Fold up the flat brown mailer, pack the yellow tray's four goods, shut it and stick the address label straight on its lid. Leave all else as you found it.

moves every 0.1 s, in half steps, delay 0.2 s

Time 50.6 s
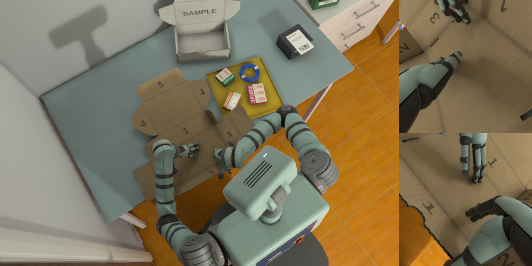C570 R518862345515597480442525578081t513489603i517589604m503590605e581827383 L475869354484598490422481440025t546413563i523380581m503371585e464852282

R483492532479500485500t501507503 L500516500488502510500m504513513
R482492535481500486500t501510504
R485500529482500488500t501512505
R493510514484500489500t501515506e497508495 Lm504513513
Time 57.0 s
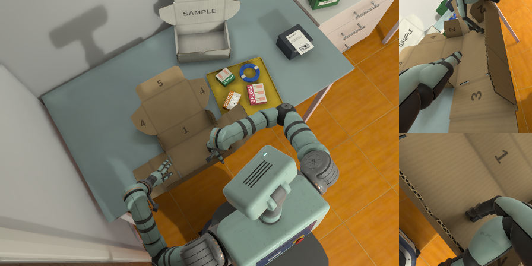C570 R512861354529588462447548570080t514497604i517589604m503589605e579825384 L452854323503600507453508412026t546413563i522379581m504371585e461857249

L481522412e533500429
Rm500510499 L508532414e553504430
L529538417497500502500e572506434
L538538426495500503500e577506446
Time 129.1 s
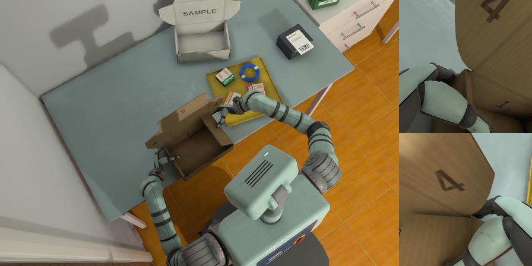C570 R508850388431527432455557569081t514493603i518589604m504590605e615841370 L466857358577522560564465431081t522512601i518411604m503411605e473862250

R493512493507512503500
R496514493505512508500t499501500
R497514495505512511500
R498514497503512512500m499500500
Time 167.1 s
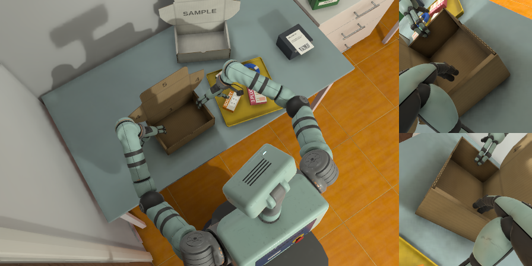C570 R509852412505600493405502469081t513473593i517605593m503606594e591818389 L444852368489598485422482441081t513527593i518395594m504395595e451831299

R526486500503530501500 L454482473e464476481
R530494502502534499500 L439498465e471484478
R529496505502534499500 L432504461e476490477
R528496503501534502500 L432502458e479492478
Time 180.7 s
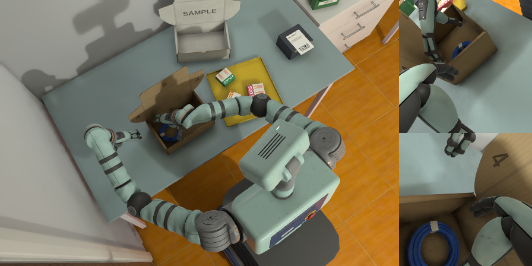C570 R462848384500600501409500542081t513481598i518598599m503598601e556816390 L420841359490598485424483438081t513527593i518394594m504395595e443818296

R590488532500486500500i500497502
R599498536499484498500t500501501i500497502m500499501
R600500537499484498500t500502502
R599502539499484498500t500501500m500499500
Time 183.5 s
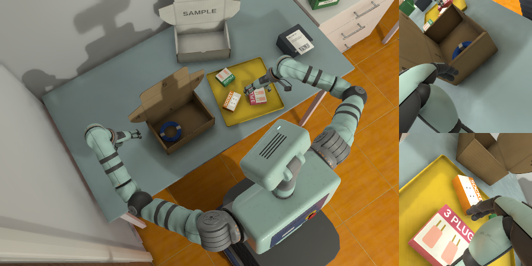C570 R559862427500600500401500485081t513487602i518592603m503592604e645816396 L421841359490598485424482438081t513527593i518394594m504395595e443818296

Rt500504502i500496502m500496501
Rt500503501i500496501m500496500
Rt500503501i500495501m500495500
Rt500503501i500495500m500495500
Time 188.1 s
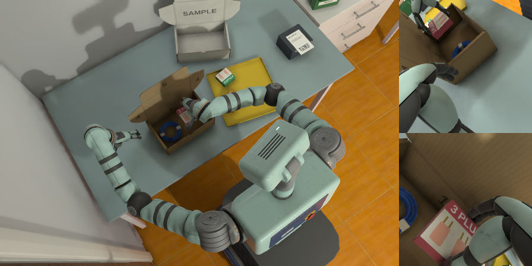C570 R483849398501600501443500582069t513498605i517579606m503580605e569814400 L420842359490598485424483438081t513527593i518394594m504395595e443818296

R504560500
R503536498t499507501i500495501m500497500
R503516498t500502500i500498500m500499500
Rt500499500i500501500m500501500
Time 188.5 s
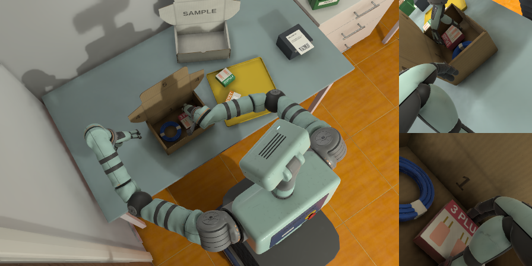C570 R484865399500600501442500582069t513498605i517579606m503580605e571822397 L420841359490598485424482438081t513527593i518394594m504395595e443818296

Rt500499500i500501500m500502500
Rt500499500i500502500m500502500
Rt500498500i500502500m500502500
Rt500495499i500506500m500507500
Rt500493498i500506499m500507500
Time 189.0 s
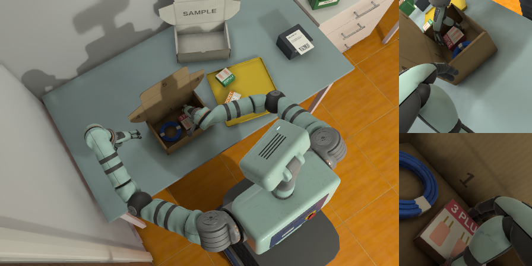C570 R484866398500600500442500582075t513495605i517582605m503582605e571823397 L420842359490598485424482438081t513527593i518394594m504395595e443818296

Rt500495498
Rt500499500
Ri500501500
hold
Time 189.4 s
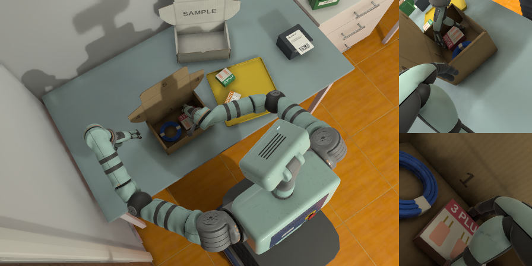C570 R484866398500600500442500582081t513489603i518588604m503589605e571823397 L420841359490598485424482438081t513527593i518394594m504395595e443818296

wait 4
R503496501
hold
hold
hold
R504470500
R504440500
R502416499
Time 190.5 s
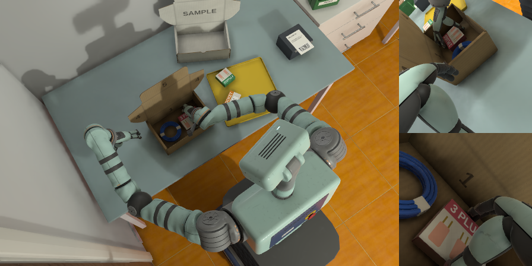C570 R484866399500600500442500582081t512490603i518589604m503589605e571823397 L420841359490598485424482438081t513527593i518394594m504395595e443818296

R504406500t500502501i500497501m500497500e490458518
R523416506500494500500t500504501i500495501m500495500
R547438517500488500500m500495500
R573466529500480500500t500503501m500499500
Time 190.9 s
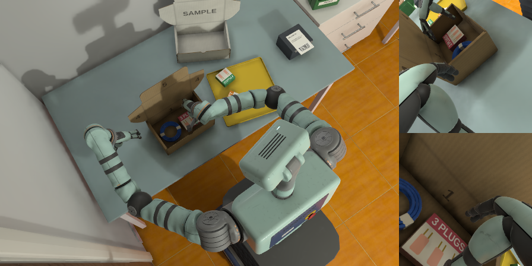C570 R484850399500600500442500582081t512490603i518588605m503588605e570816400 L420841359490598485424483438081t513527593i518394594m504395595e443818296

R592490536499474498500t500505502i500498501m500499501
R597506540499472498500t500501500i500499500m500498500
R598516541500470500500t500501500m500499500
R597526540500470500500t500503501i500497500m500498500
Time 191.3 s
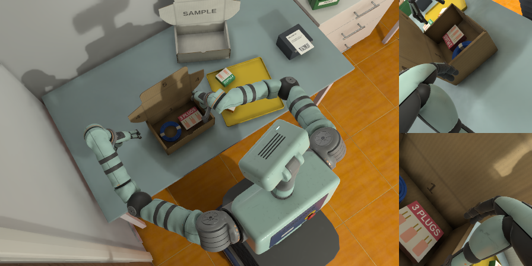C570 R498842404500600501431499573077t513495605i518584606m503585605e585814407 L420841359490598485424483438081t513527593i518394594m504395595e443818296

R595532536499470498500t501500500i500501500m500499500
R593538533499468498500t500504501i500499501m500498500
R584538531500470500500t500498499i500501500m500501500
R552522518500482500500t499500500i500499500m500499500
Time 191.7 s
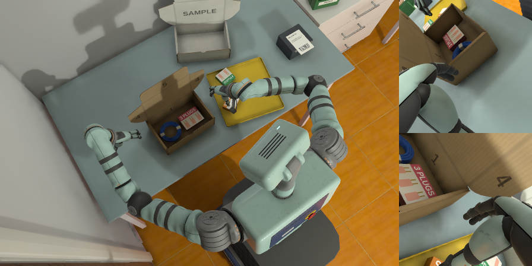C570 R519847413500600500417500555072t513497605i517582606m503582605e612816409 L420841359490598485424483438081t513527593i518394594m504395595e443818296

Rt500504501i500497500m500498500
Rt500509502i500494501m500496500
R499498498
R502502499t500506500
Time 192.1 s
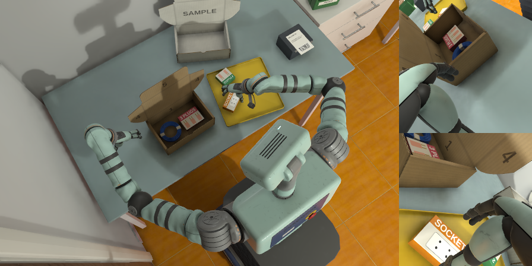C570 R531853418499600500410499543071t512498605i517581606m503581605e626815406 L421841359490598485424482438081t513527593i518394594m504395595e443818296

R502522499t500493498i500506499m500504500
R502542499t500490498
R502546499t500491498
R499538498t500498499i500501499m500497500
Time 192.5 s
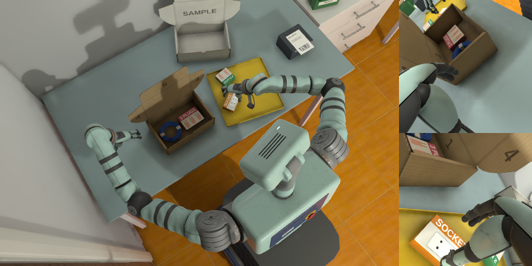C570 R531855418500600500410500543061t513505606i517577607m503579605e626816405 L420841359490598485424482438081t513527593i518394594m504395595e443818296

R502526499t500502499i500498499m500495500
R502516499t500504500i500497500
Rt500504500i500496500m500496500
Rt500504500i500496500m500497500
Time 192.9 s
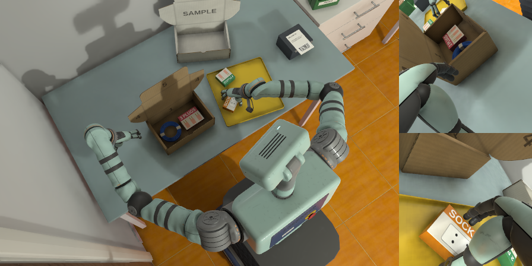C570 R531864418500600500410500543070t513498605i517581606m503580605e626821403 L420841359490598485424482438081t513527593i518394594m504395595e443818296

hold
Rt500504500i500496500m500495500
Rt500504500i500496500m500495500
Rt500504500i500496500m500495500
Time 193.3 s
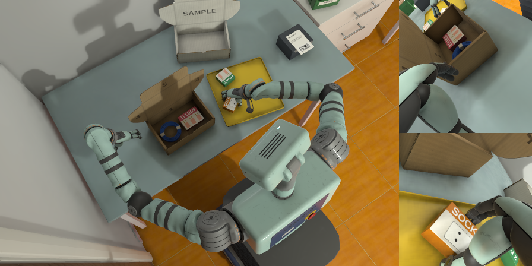C570 R531865418500600500410500543060t513503605i517576605m503575605e626822403 L420841359490598485424482438081t513527593i518394594m504395595e443818296

Rt500504500i500496500m500495500
Rt500504500i500496500m500495500
R501498497t500499500i500496500m500500499
Rt499500500i501500500m500499500
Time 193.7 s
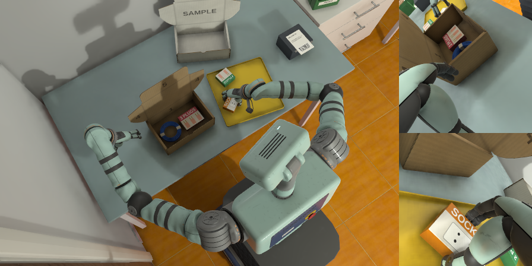C570 R531865418500600500410500543052t513506605i517571606m503570606e626822403 L420841359490598485424482438081t513527593i518394594m504395595e443818296

Rt500505500i500499500m500498500
Rt500510500i500496500m500496500
Rt501513499i500494499m500496499
R502486499m500495499
R502468499i500493499m500494499
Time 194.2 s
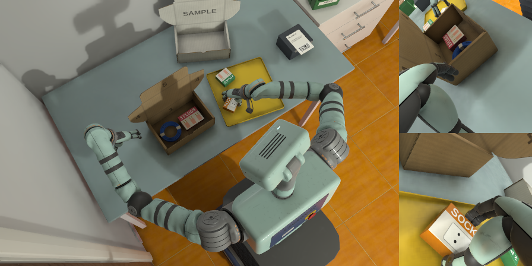C570 R531865418500600500410500543050t513507605i518570606m503570606e626822403 L420841359490598485424482438081t513527593i518394594m504395595e443818296

R502446499
R501422497
R502428499
R502464499
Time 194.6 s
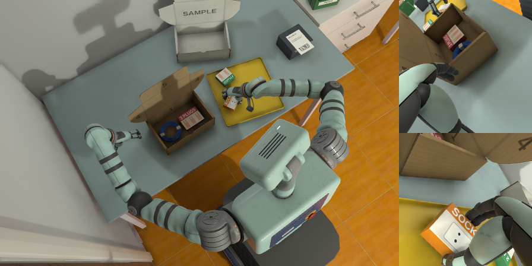C570 R531859418500600500410500543049t513508604i518569605m503569605e626819405 L420841359490598485424482438081t513527593i518394594m504395595e443818296

hold
hold
R501496497
R481488489500506500500
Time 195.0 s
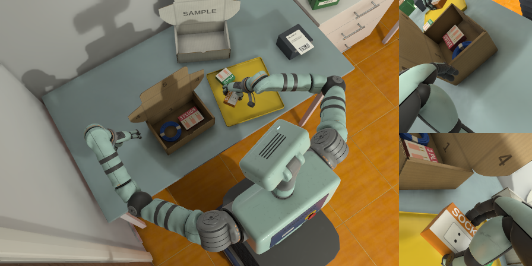C570 R531851418500600500410500543049t513508604i518569605m503569605e626813407 L420841359490598485424482438081t513527593i518394594m504395595e443818296

R447472473500514500500
R422462460500518500500
R412462457500518500500
R411466455500518500500
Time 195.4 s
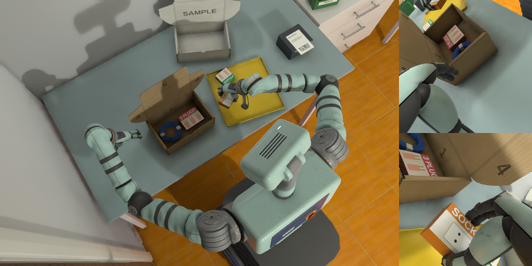C570 R523847414500600500413500549049t513508604i518569605m503569605e620814408 L421841359490598484424482438081t513527593i518394594m504395595e443818296

R413470454501520502500
R413476454501520502500
R413482454500518500500
R412488452500518500500
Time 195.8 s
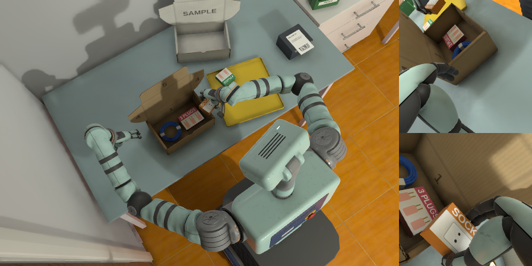C570 R503841405500600500421500561049t513508604i518569605m503569605e596812410 L420841359490598485424482438081t513527593i518394594m504395595e443818296

R412494452501520502500
R412498452501520502500
R414500451501518502500
R416504454501518502500
